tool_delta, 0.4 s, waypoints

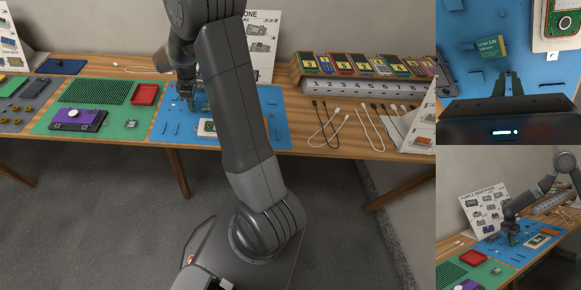R -111 568 608, 0 100 0, -8 0 -100, 12. Base. Camera 597, 0 81 58, 100 0 0

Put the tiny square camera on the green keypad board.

R500500508 B500500500
